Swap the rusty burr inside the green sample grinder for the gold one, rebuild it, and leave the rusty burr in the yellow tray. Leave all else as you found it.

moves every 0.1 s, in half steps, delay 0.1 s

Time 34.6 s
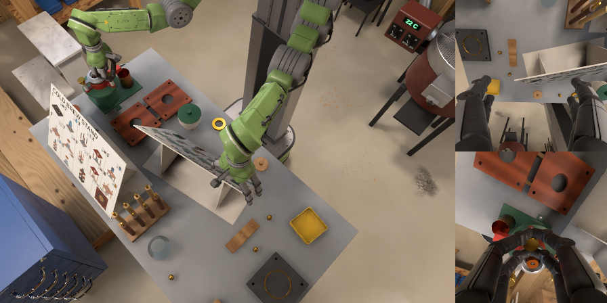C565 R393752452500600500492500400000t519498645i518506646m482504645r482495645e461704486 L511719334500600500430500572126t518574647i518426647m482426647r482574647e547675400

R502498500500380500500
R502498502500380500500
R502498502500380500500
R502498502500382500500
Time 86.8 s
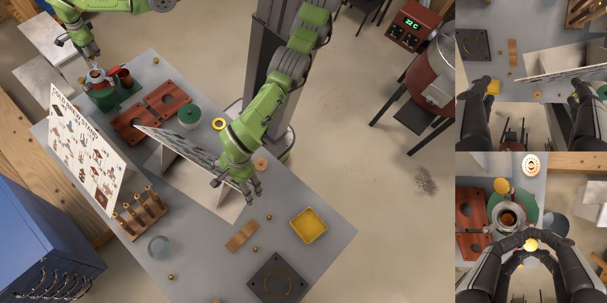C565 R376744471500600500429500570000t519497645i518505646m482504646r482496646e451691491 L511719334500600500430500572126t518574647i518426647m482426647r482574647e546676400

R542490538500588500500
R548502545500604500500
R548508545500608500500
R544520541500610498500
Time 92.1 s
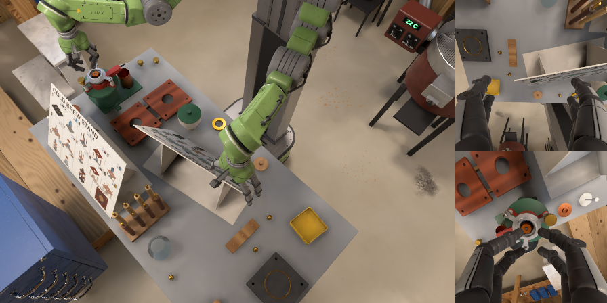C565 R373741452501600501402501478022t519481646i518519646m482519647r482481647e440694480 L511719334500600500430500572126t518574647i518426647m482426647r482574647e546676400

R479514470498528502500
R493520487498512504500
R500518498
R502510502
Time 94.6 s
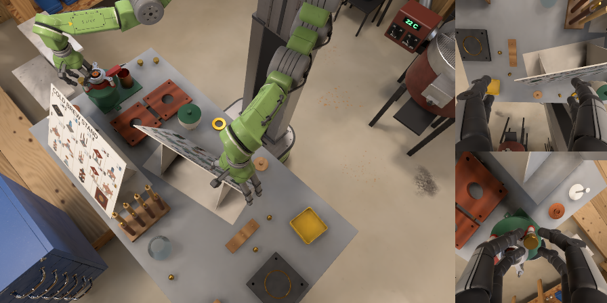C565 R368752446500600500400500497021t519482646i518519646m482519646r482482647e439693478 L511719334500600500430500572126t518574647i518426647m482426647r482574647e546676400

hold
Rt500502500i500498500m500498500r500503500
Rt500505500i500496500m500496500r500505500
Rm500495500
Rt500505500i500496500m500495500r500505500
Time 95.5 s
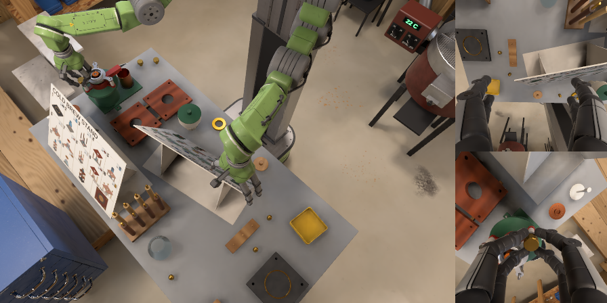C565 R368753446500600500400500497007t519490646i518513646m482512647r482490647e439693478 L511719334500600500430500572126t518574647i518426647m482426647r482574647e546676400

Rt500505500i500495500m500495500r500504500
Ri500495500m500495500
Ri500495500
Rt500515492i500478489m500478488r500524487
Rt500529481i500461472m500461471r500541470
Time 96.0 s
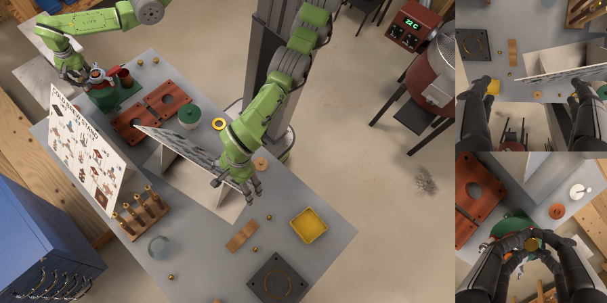C565 R368753446500600500400500497000t519496647i518506647m482506647r482495647e439693478 L511719334500600500430500572126t518574647i518426647m482426647r482574647e546676400

Rt500534474i500455461m500455460r500547459
Rt499535472i500454457m500453457r500548455
Rt499530479i500459467m500459467r500542465
Rt499527482i500462472m500462472r500539470
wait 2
R502496502500450500500
R502496502500402500500
R502498500500382500500t500528481i500460469m500460469r500541467
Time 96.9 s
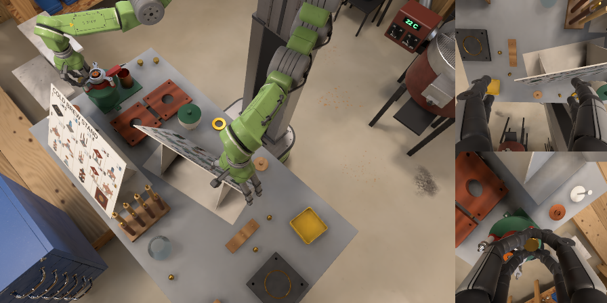C565 R368753446500600500401500483000t519497645i518506646m482505646r482496646e439693478 L511719334500600500430500572126t518574647i518426647m482426647r482574647e546676400

R502498500500380500500t500532477i500456463m500457463r500545461
R502496502500380500500t499534473i500453457m500454457r500548455
R502498502500382500500t499536471i500452454m500452454r500549452
R502498500500380500500m500452455
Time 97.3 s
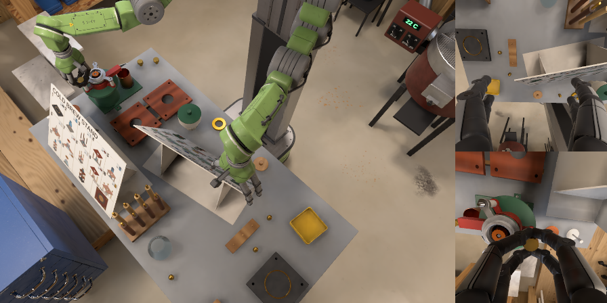C565 R368753446500600500460500409000t519497645i518506646m482505646r482496646e439693478 L511719334500600500430500572126t518574647i518426647m482426647r482574647e546676400

R502496502500380500500
R502496502500380500500
R502498502500380500500
R502498502500380500500
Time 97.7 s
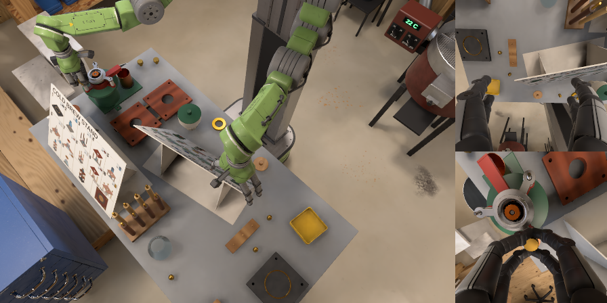C565 R368753446500600500545500411000t519498645i518506646m482504646r482496646e439692478 L511719334500600500430500572126t518574647i518426647m482426647r482574647e546676400

R502496502500382500500
R502496502500382500500
R502498500500380500500
R502498500500380500500
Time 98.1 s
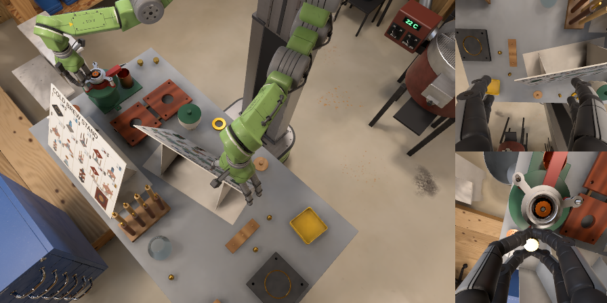C565 R368753446500600500598500478000t519498645i518506646m482504646r482496646e439691478 L511719334500600500430500572126t518574647i518426647m482426647r482574647e546676400

R504496502500380500500
R502498502500380500500
R502498502500380500500
R502496502500380500500
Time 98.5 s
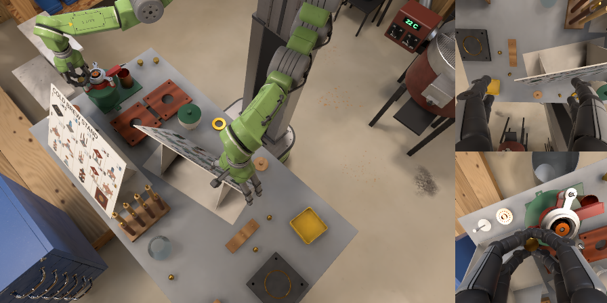C565 R368753446501600500585499553000t519498645i518506646m482504646r482496646e439691478 L511719334500600500430500572126t518574647i518426647m482426647r482574647e546676400

R502496502498380500500
R502498502498380500500
R502498502500380502500
R502496502500380502500
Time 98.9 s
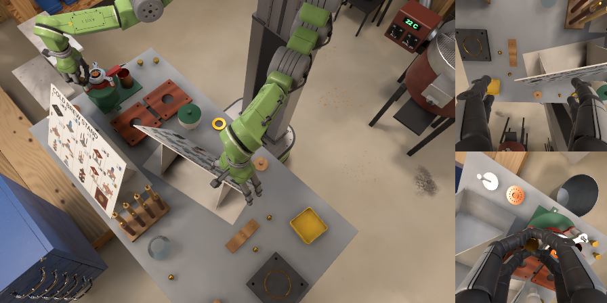C565 R368753446500600500501500600000t519498645i518506646m482504646r482496646e439690478 L511719334500600500430500572126t518574647i518426647m482426647r482574647e546676400

R502498502500380500500
R502498502500380500500
R502496502500390500500t499535472i500452455m500453456r500548453
R502498502500436500500t499525481i500461469m500463470r500539468
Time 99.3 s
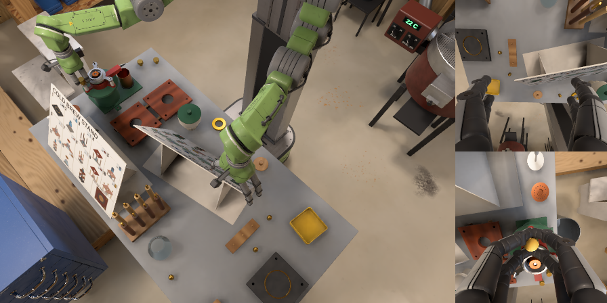C565 R368753446500600500424500565000t519498645i518506646m482504646r482496646e439689478 L511719334500600500430500572126t518574647i518426647m482426647r482574647e546676400

R502498500500492500500t499505495i500485491m500487492r500514491
R502498500500552500500t500489501i500506500m500508501r500492500
R502498500500596500500t500489502i500509501m500510501r500490500
R502498500500616500500t500491502
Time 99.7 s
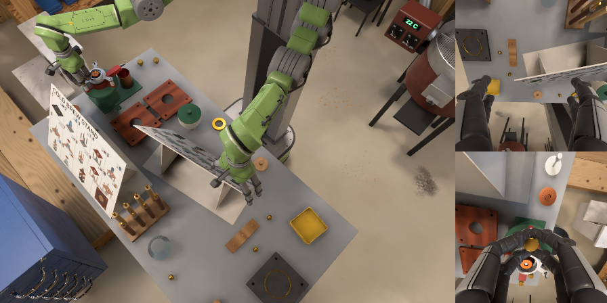C565 R368753446500600500429500571000t519492645i518507645m482507646r482493646e439689478 L511719334500600500430500572126t518574647i518426647m482426647r482574647e546676400

R502498500500618500500r500493501
R504498502500618500500
R504498502500618500500i500501500r500499500
R502498502500618502500
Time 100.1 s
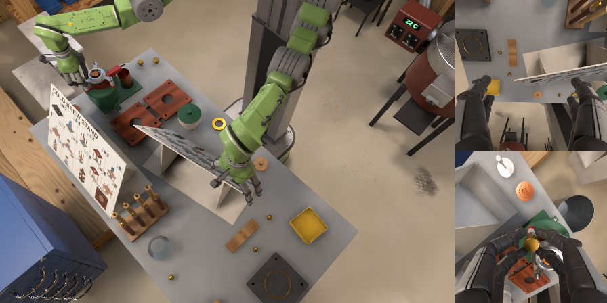C565 R368753446500600500498500600013t519485647i518514647m482514647r482485646e439689478 L511719334500600500430500572126t518574647i518426647m482426647r482574647e546676400

R502498502500618502500
R504498500500618500500
R502498500500618500500
R502498500500620500500
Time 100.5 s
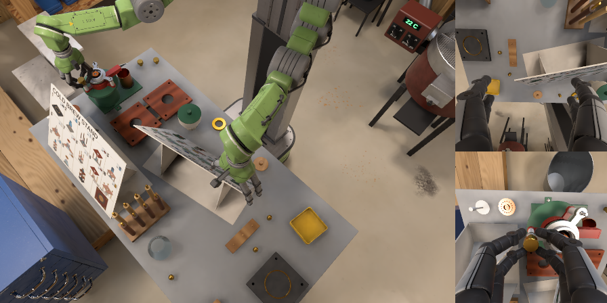C565 R368753446500600500575500566013t519485647i518515647m482515647r482485646e439691478 L511719334500600500430500572126t518574647i518426647m482426647r482574647e546676400

R502498500500618500500
R504498502500618500500
R502496502500618500500
R502498502500618500500
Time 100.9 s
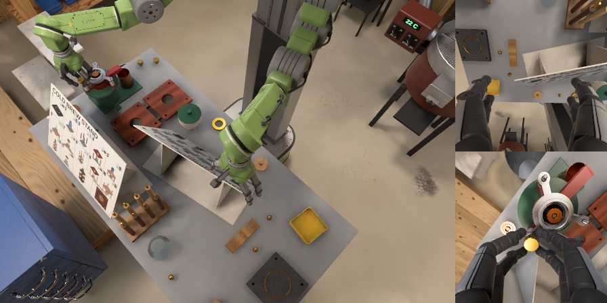C565 R368753446500600500599500484013t519485647i518515647m482515647r482485646e439691478 L511719334500600500430500572126t518574647i518426647m482426647r482574647e546676400

R502498500500618500500
R504500500500618500500
R502498500500620500500
R502498502500620500500
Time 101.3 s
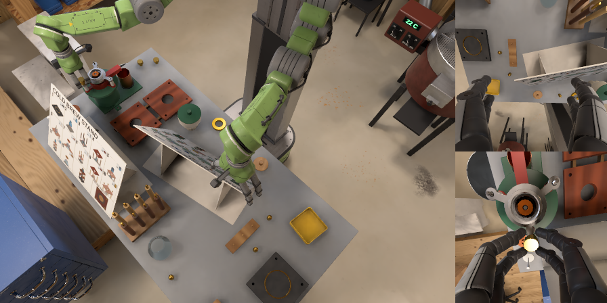C565 R368753446500600500541500409013t519485647i518515647m482515647r482485646e439692478 L511719334500600500430500572126t518574647i518426647m482426647r482574647e546676400

R502496502500618500500
R502496502500618500500
R504498502500618500500t500503500i500497500m500497500r500502500
R504500502500618502500t500506500i500495500m500495500r500505500
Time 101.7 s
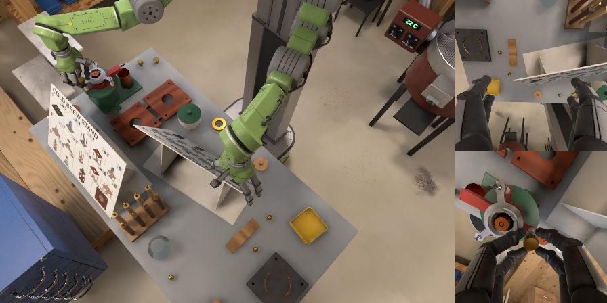C565 R368753446501600500455500411013t519485647i518515647m482515647r482485646e439692478 L511719334500600500430500572126t518574647i518426647m482426647r482574647e546676400

R502498500500618502500i500495500m500495500
R502498500500618500500t500506500i500494500m500495500r500505500
R502498500500610500500t500506500i500494500m500495500r500505500
R502498502500570500500i500494500m500495500r500505500
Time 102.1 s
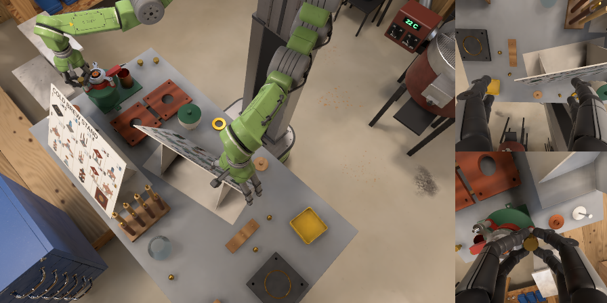C565 R368753446500600500403500476001t519492647i518509647m482509647r482490646e439692478 L511719334500600500430500572126t518574647i518426647m482426647r482574647e546676400

Rm500495500r500505500
Rt500510495i500487494m500487494r500512495
R502498502500500500500t500522487i500470481m500471482r500528483
Rt500525485i500466477m500467478r500532479
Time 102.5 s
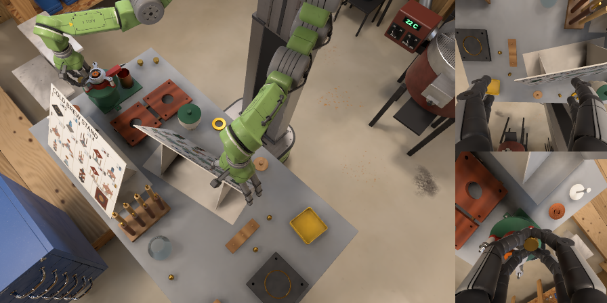C565 R368753446500600500400500497000t519495647i518506647m482505646r482494646e439692478 L511719334500600500430500572126t518574647i518426647m482426647r482574647e546676400

R502498500500492502500t499529481i500459469m500461471r500538471
R504496500500450502500m500462471
R504496500500406500500i500460470
R502498502500386500500t500529480i500458467m500461469r500540469
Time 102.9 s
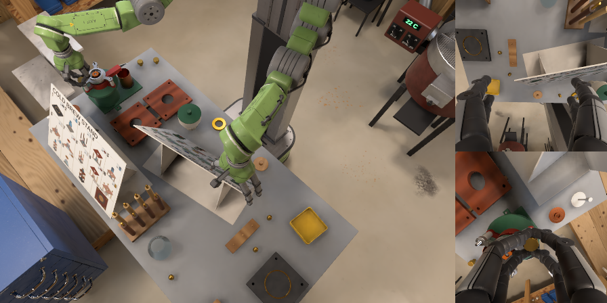C565 R368753446500600500407500463000t519497646i518506647m482504646r482494646e439693478 L511719334500600500430500572126t518574647i518426647m482426647r482574647e546676400

R504498502500382500500t500532476i500454461m500457463r500543463
R504498502500380500500t500535472i500451455m500454458r500546458
R502498502500380498500t499536471i500450452m500453455r500548455
R502498502500380500500
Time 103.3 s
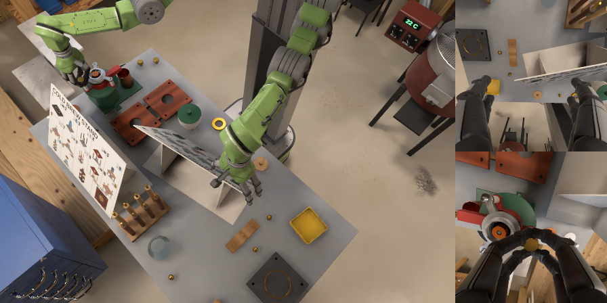C565 R368753446500600500460500408000t519497645i518506647m482503645r482495646e439692478 L511719334500600500430500572126t518574647i518426647m482426647r482574647e546676400

R502498502500380500500
R502498502500380500500
R502498502500380500500
R502498502500380500500
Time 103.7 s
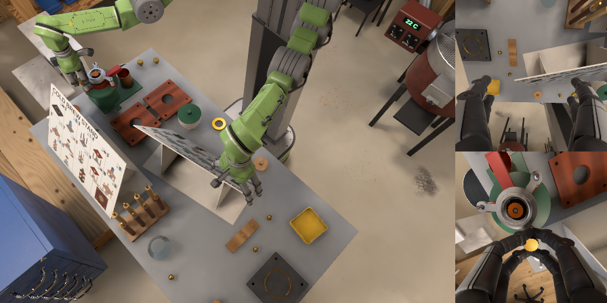C565 R368753446500600500555500416000t519497645i518506647m482504645r482495646e439691478 L511719334500600500430500572126t518574647i518426647m482426647r482574647e546676400

R502498502500380500500
R502498502500380500500
R502498502500380502500
R502498502500382502500
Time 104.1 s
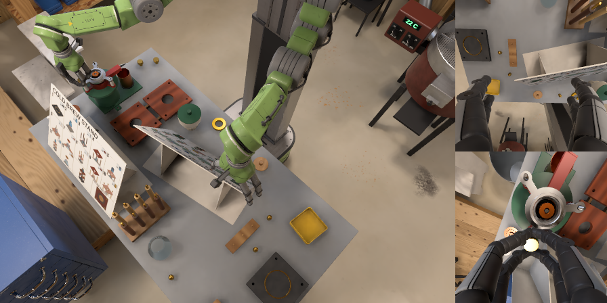C565 R368753446501600500598499479000t519497645i518506647m482504645r482495646e439690478 L511719334500600500430500572126t518574647i518426647m482426647r482574647e546676400

R502498502500382500500
R502498502500380500500
R502498502500380500500
R502498502500380500500
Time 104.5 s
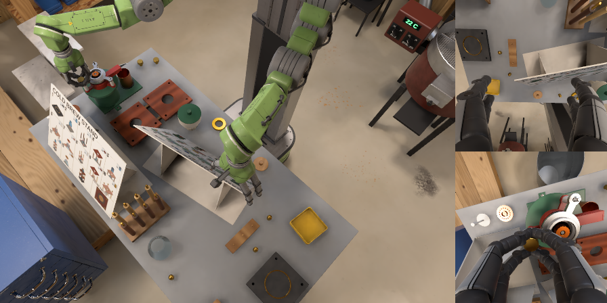C565 R368753446500600500578500562000t519497645i518506647m482503645r482495646e439689478 L511719334500600500430500572126t518574647i518426647m482426647r482574647e546676400

R502498502500380500500
R502498500500380500500
R502498500500380500500
R502498502498380500500
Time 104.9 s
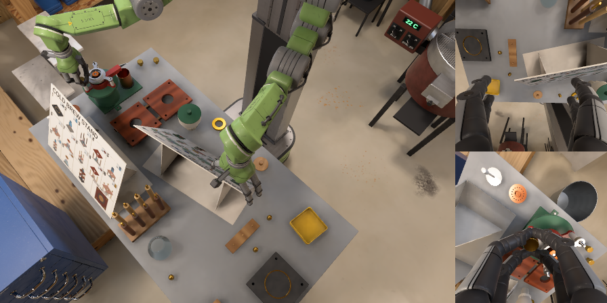C565 R368753446500600501501499600000t519497645i518506647m482504645r482495646e439688478 L511719334500600500430500572126t518574647i518426647m482426647r482574647e546676400

R502498502498380500500
R502498500500380500500
R502498500500390500500i500450453m500454456r500547456
R502498502500436500500t499526481i500460468m500463470r500538470
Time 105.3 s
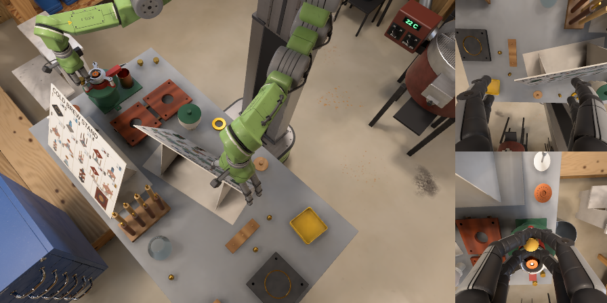C565 R368753446500600500418500558000t519497645i518506647m482503645r482495646e439686478 L511719334500600500430500572126t518574647i518426647m482426647r482574647e546676400

R502498502500492500500t500505495i500485490m500488492r500514492
R502498500500552500500t500490500i500506499m500509500r500493500
R502498500500596500500t500489501i500509500m500511501r500491501
R502498500500614502500
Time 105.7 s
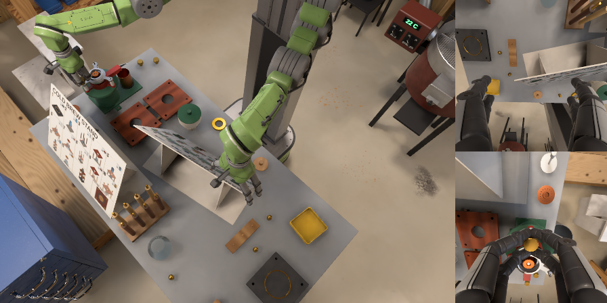C565 R368753446500600500430500571000t519492645i518507645m482507645r482493645e439686478 L511719334500600500430500572126t518574647i518426647m482426647r482574647e546676400

R502498502500618502500i500507502r500493502
R504498502500618500500i500503501
R504498500500618500500r500499500
R502498500500620500500
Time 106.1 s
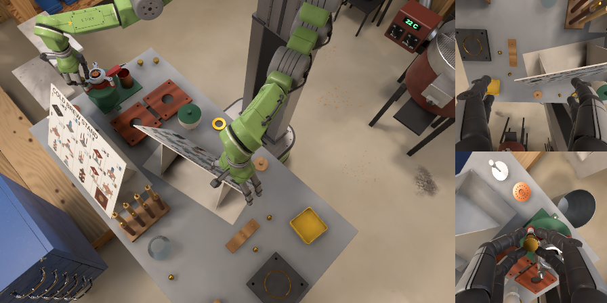C565 R368752446500600500520500598013t519486646i518515647m482515646r482485647e439688478 L511719334500600500430500572126t518574647i518426647m482426647r482574647e546676400

R502500502500618500500
R502498502500618500500
R504498500500618500500
R502496500500618500500
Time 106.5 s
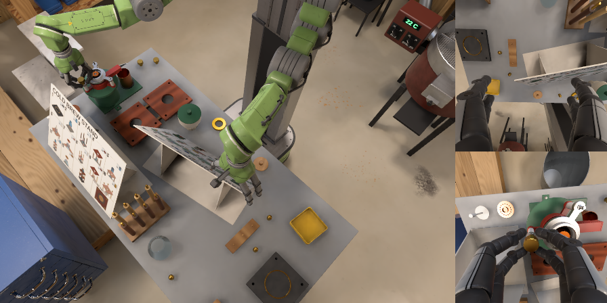C565 R368753446501600500588500547013t519485646i518515647m482515646r482485647e439689478 L511719334500600500430500572126t518574647i518426647m482426647r482574647e546676400

R502498502500618500500
R502498502500618500500
R504498502500618500500
R502496500500618500500
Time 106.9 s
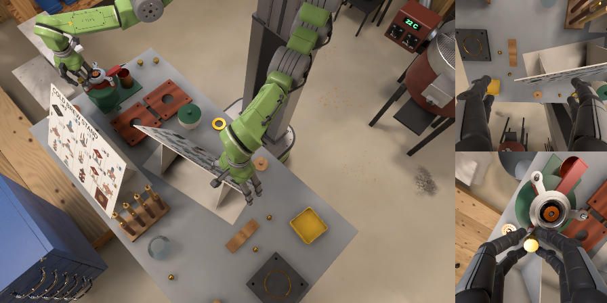C565 R368752446500600500593500463013t519485646i518515647m482515646r482485647e439691478 L511719334500600500430500572126t518574647i518426647m482426647r482574647e546676400

R502500500500618500500
R502498500500620500500
R504498502500618500500
R502498502500618500500
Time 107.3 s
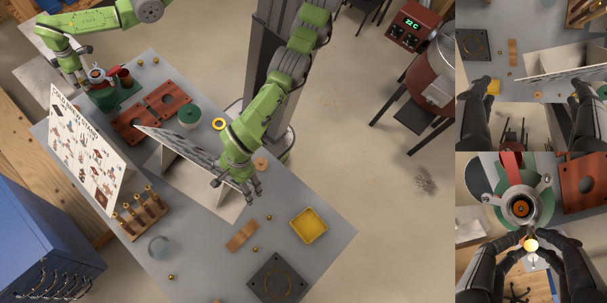C565 R368753446500600500530500405013t519485646i518515647m482515646r482485647e439691478 L511719334500600500430500572126t518574647i518426647m482426647r482574647e546676400

R502498500500618500500
R502498500500618500500
R502498500500618500500t500502500i500497500m500498500r500503500
R504498502500618500500t500504500i500494500m500495500r500505500
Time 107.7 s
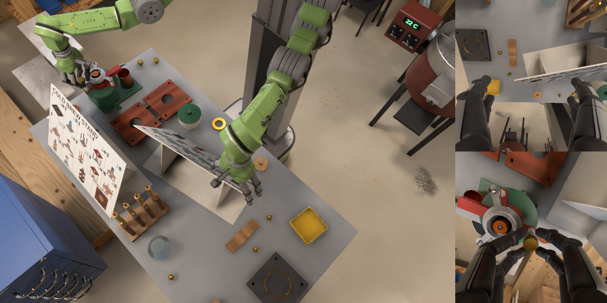C565 R368753446500600500456500410013t519485646i518515647m482515646r482485647e439692478 L511719334500600500430500572126t518574647i518426647m482426647r482574647e546676400

R504498502500618500500
R502498502500620500500t500504500i500494500m500495500r500505500
R502496502500612500500t500504500i500494500m500495500r500505500
R502498502500570502500t500504500i500495500m500495500r500505500
